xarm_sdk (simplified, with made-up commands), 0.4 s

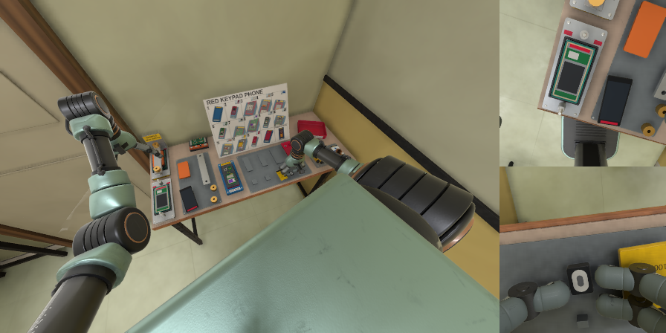R 370 -478 11, 0 0 -100, 32 95 0, 17, tips 0 -18 130, 12 17 130, -12 17 130. L 626 88 245, 0 0 -100, 0 -100 0, 126, tips 0 75 145, 12 -74 147, -12 -74 147. Base. Head -35 55. Camera 113 -43 735, 46 -32 -82, -57 -82 0
right.set_servo_cartesian([370.0, -477.6, 11.5, -179.7, 0.0, 161.3])
right.set_gripper_position(118)
right.move_thumb(0.0, -17.9, 129.6)
right.move_index(11.5, 16.5, 130.4)
right.move_middle(-11.5, 16.7, 130.2)
left.set_servo_cartesian([625.5, 88.0, 244.5, -179.9, 0.1, 0.1])
left.set_gripper_position(850)
left.move_thumb(0.0, 75.2, 145.4)
left.move_index(11.5, -74.1, 146.5)
left.move_middle(-11.5, -74.1, 146.5)
base.move(0.0, 0.0, 0.0)
head.move(-34.8, 55.4)

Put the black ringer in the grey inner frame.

right.set_servo_cartesian([370.2, -477.9, 11.9, -179.7, 0.0, 161.3])
right.set_gripper_position(46)
right.move_thumb(0.0, -13.6, 129.6)
right.move_index(11.5, 11.5, 130.4)
right.move_middle(-11.5, 9.3, 130.2)
left.set_servo_cartesian([625.5, 87.9, 244.6, -180.0, 0.1, 0.1])
base.move(0.2, -0.1, 0.0)
head.move(-34.7, 55.3)
